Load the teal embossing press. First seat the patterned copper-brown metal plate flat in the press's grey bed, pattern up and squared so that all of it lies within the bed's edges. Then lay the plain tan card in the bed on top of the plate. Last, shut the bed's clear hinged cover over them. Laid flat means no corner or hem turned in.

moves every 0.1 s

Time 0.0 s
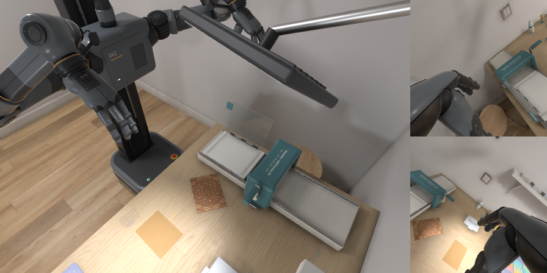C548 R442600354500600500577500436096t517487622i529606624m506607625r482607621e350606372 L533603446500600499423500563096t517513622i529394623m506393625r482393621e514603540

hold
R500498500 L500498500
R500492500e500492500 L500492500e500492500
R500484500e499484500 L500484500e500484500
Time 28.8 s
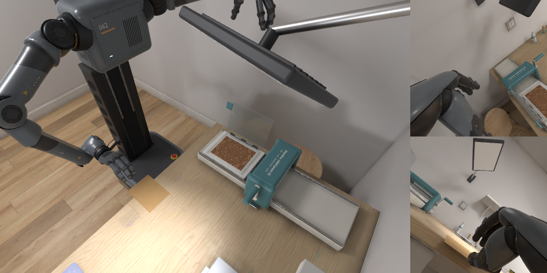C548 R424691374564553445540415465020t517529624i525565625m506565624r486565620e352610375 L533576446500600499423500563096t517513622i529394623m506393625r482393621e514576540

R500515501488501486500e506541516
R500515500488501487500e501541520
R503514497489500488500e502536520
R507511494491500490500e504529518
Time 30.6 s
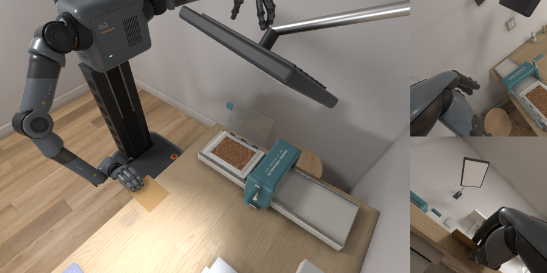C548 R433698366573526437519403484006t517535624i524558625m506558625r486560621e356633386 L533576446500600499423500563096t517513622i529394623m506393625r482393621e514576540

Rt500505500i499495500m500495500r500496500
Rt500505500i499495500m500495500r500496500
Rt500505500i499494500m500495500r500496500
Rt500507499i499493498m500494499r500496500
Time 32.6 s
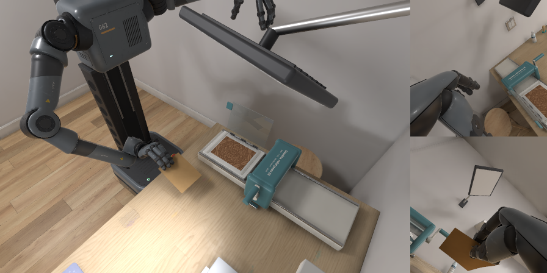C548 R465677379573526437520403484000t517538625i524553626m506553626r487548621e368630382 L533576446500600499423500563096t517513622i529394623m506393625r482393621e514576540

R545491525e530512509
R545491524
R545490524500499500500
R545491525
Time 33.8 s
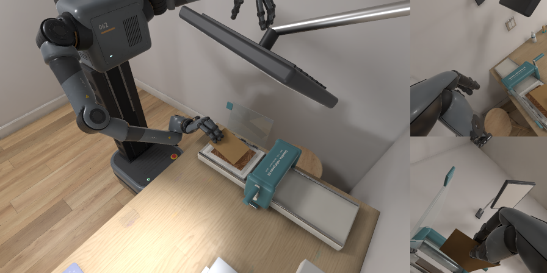C548 R510668402574527439520404483000t517538625i524553626m506553626r487548621e400639397 L533576446500600499423500563096t517513622i529394623m506393625r482393621e514576540

R499500500
hold
R501501500499499500500
R504507500498497501500
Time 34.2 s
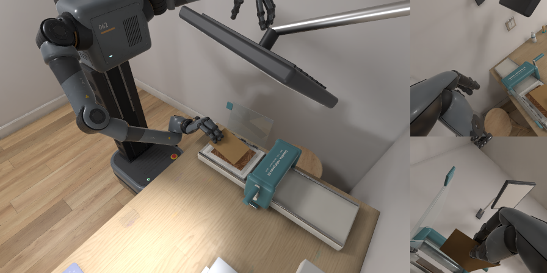C548 R510669402575526439521403484000t517538625i524553626m506553626r487548621e400639397 L533576446500600499423500563096t517513622i529394623m506393625r482393621e514576540

R507513500497495503500
R508515499498494505500
R506513499500495505500
R504509500502497505500
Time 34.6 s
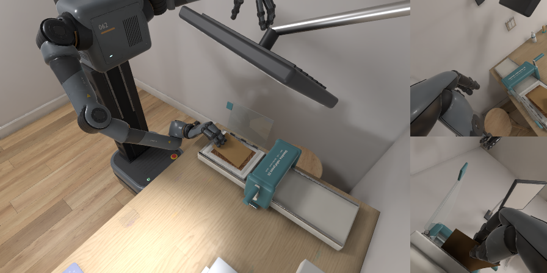C548 R513675402578530445528405488000t517538625i524553626m506553626r487548621e401638397 L533576446500600499423500563096t517513622i529394623m506393625r482393621e514576540

R502505500503499505500
R501503499503500504500
R500503499503500504500
hold
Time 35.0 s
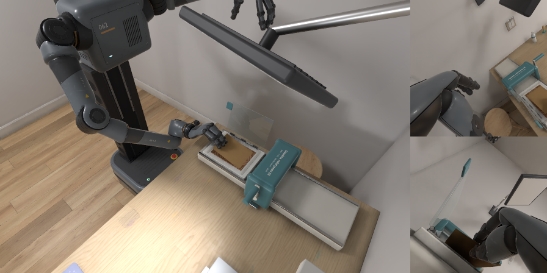C548 R513677402576537446534407483000t517538625i524553626m506553626r487548621e400638396 L533576446500600499423500563096t517513622i529394623m506393625r482393621e514576540

hold
R500500501
hold
R500500500501500501500t500509498m500497499r500501500
R501498499503501504500t500499499i500504500m500506500r499510502
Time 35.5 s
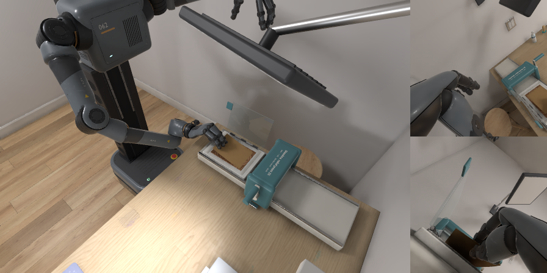C548 R513677402575539447535408482000t517538625i524553626m506553626r487549621e400638396 L533576446500600499423500563096t517513622i529394623m506393625r482393621e514576540

R502496499506502507500t500484500i502521502m500517500r498525502
R502496499508502509500t500474499i502525500m500528500r497531500
R502496498508502509500t500476499i502518499m500521499r498523499e497495492
R503497498507501509500i501512498m500513499r499512498
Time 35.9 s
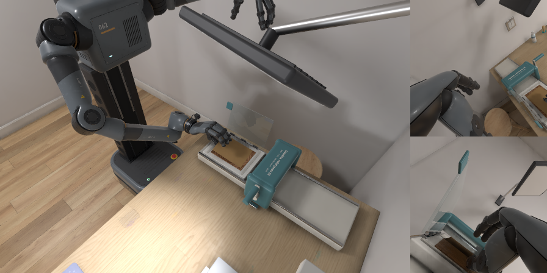C548 R514675401568553450545416471041t517520624i526577626m506579625r484580622e398637393 L533576446500600499423500563096t517513622i529394623m506393625r482393621e514576540

R504498498507501509500t500487499
R504499497508502509500t500487499
R503499498508502509500t500488500
R502499499508502509500t500488500
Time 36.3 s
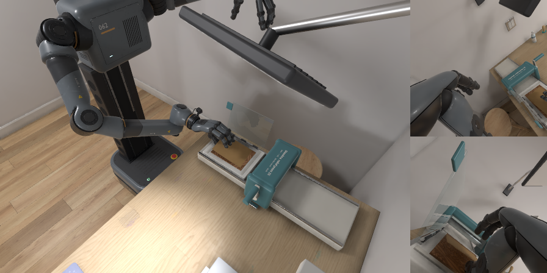C548 R516675400559567455555426461052t517513623i527582625m506582625r484583621e397635392 L533576446500600499423500563096t517513622i529394623m506393625r482393621e514576540

R501500500508502509500t500489500
R501501499507501509500t500490500
R501501499507501509500
R501501499508502509500
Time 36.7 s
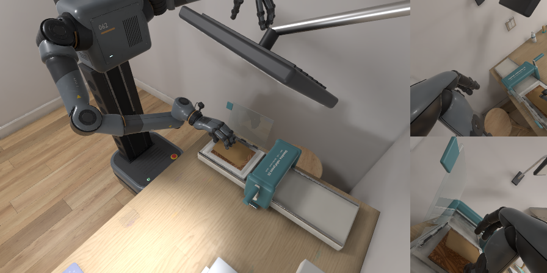C548 R516675400548579462563439452057t517509623i527582625m506582625r484583621e397635391 L533576446500600499423500563096t517513622i529394623m506393625r482393621e514576540

R501501499508502509500t499493500e504495498
R501501498508502509500
R501501498507502509500t499496500
R500500499t499498500
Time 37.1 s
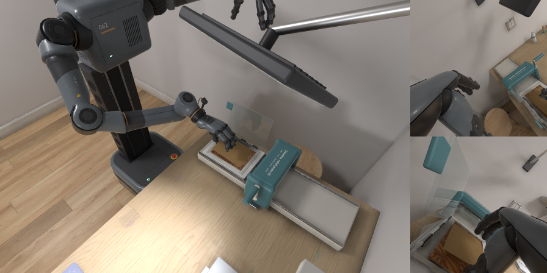C548 R516675400537588470568453444060t517506623i527582625m506582625r484583621e399633391 L533576446500600499423500563096t517513622i529394623m506393625r482393621e514576540

Rt499499500
R499499501t500501500
R497499502t500502500
R493498506t501505500
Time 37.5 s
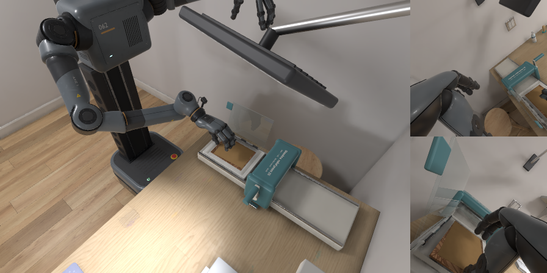C548 R515675401537588470568453444059t516507623i527582625m506582625r484583621e399633391 L533576446500600499423500563096t517513622i529394623m506393625r482393621e514576540

R487495510
R482489514
R481485515e491499495
R488489510t500501500
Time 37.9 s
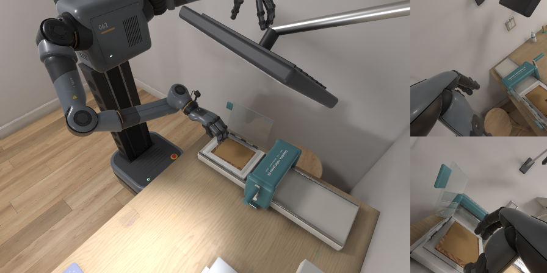C548 R508670406537588470568452444055t517510623i527582625m506582625r484583621e395634389 L533576446500600499423500563096t517513622i529394623m506393625r482393621e514576540

hold
R500500500
hold
R498498502
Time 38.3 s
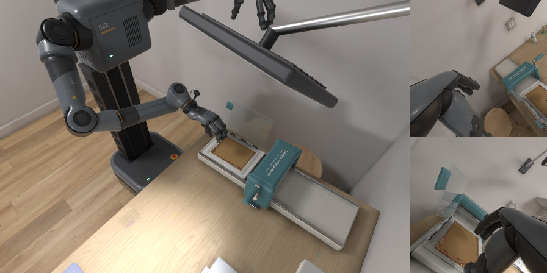C548 R508670406537588470568452444055t517511623i527582625m506582625r484583621e395634389 L533576446500600499423500563096t517513622i529394623m506393625r482393621e514576540

R489490510
R482484517497499500500
R486486518491496499500
R495493517486493499500
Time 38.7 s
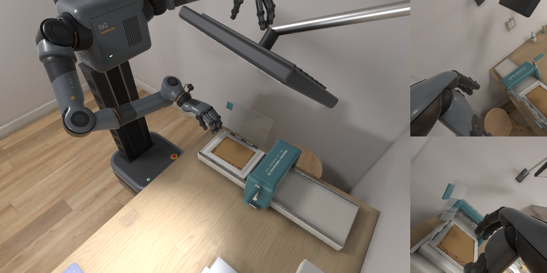C548 R502664413539585464570447452055t517511623i527582625m506582625r484583621e393634389 L533576446500600499423500563096t517513622i529394623m506393625r482393621e514576540

R501496515484492499500
R503497513484492499500e510494499
R503497513484492498500e510493499
R502498513484492498500e509495500
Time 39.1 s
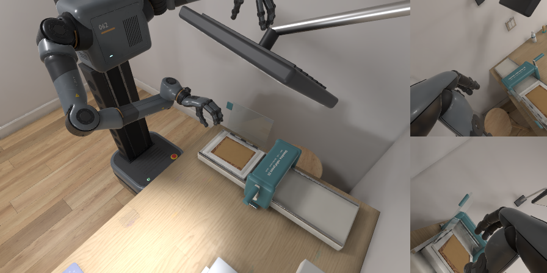C548 R504663418546573450573437474055t517511623i527582625m506582625r484583621e396632388 L533576446500600499423500563096t517513622i529394623m506393625r482393621e514576540

R502498513484492498500e509496500
R502498513484492498500e509495500
R503497513484492498500
R503498513484492499500
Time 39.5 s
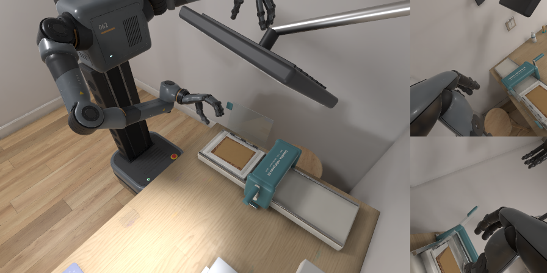C548 R505661424554558439573431499055t517511623i527582625m506582625r484583621e400630388 L533576446500600499423500563096t517513622i529394623m506393625r482393621e514576540

R503498512484492499500
R502498512485492498500
R502497512485492498500
R502497512484492498500
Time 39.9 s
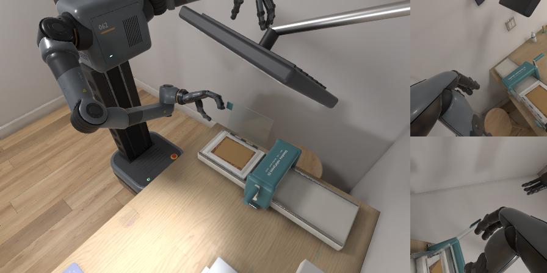C548 R506659429563542434570433524055t517511623i527582625m506582625r484583621e404628388 L533576446500600499423500563096t517513622i529394623m506393625r482393621e514576540

R503497512484492499500
R502498511484492499500e510490499
R502498511484492498500e511489499
R502498511484492498500
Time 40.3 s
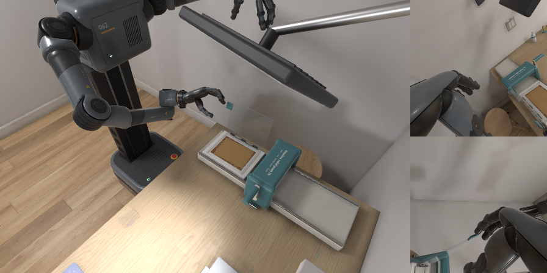C548 R508658434571524434564440548055t517511623i527582625m506582625r484583621e408624388 L533576446500600499423500563096t517513622i529394623m506393625r482393621e514576540

R503498512484492499500
R505498510485492499500
R510499501489494499500
R515500493494497499500
